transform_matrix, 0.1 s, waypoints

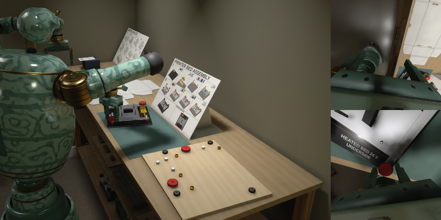R 404 -112 43, 0 0 -100, 0 -100 0, 49. L 463 286 239, 0 0 -100, 78 -62 0, 110. Base. Camera -659 -1074 720, 78 48 -41, 53 -85 1
right matrix: 1.000 -0.001 0.000 0.404 -0.001 -1.000 0.002 -0.112 0.000 -0.002 -1.000 0.043; gripper: 0.049
left matrix: 0.620 0.785 -0.001 0.463 0.785 -0.620 0.003 0.286 0.002 -0.003 -1.000 0.239; gripper: 0.110
base: 0.000 0.000 0.000

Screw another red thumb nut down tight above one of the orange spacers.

right matrix: 0.964 0.266 -0.003 0.404 0.266 -0.964 0.000 -0.112 -0.003 0.000 -1.000 0.043
left matrix: 0.622 0.783 -0.003 0.463 0.783 -0.622 0.009 0.286 0.005 -0.008 -1.000 0.239
